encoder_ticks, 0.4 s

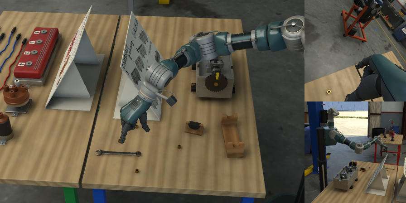R joints 58 51 -49 85 51 -70 28, 660 -297 187, 0 -1 -100, 100 -4 1, 58, tips 15 -3 124, 16 98 126, 6 44 75, -10 40 66, -21 39 60. Torso joints 751. Base. Camera 1294 685 1308, -45 -62 -64, -81 58 0
2704,2624,1495,3020,2625,1257,2371,58,15,-3,124,16,98,126,6,44,75,-10,40,66,-21,39,60,751,0,0,2048

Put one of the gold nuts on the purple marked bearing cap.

2638,2610,1485,2986,2590,1338,2375,46,15,-3,125,16,78,108,7,43,75,-10,40,66,-21,39,60,751,0,0,2048
